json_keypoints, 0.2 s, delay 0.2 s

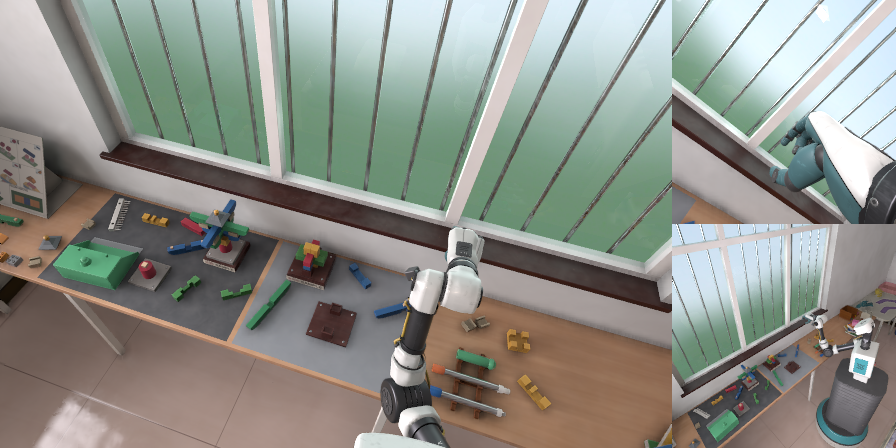R 627 -210 402, 54 -20 -82, 81 -14 57, 23, tips 15 21 124, 15 73 126, 6 44 74, -10 40 66, -21 39 59. Base. Camera -6 94 1228, 64 -1 -77, 3 -100 4
{"arm": {"points": [562.2, -186.0, 500.7, 609.3, -207.2, 390.3, 643.8, -213.2, 414.4], "thumb": [15.0, 20.8, 124.2], "index": [15.0, 73.0, 125.7], "middle": [6.1, 43.7, 74.3], "ring": [-9.9, 40.3, 65.9], "little": [-21.5, 39.4, 59.3]}, "base": [0.0, 0.0, 0.000]}

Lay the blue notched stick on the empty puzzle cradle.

{"arm": {"points": [563.1, -181.2, 500.9, 610.3, -203.0, 390.7, 644.6, -208.9, 414.6], "thumb": [14.7, 21.1, 124.8], "index": [14.4, 73.2, 125.7], "middle": [6.0, 43.8, 74.7], "ring": [-10.0, 40.4, 65.2], "little": [-21.3, 39.4, 59.4]}, "base": [33.6, 96.6, 0.049]}
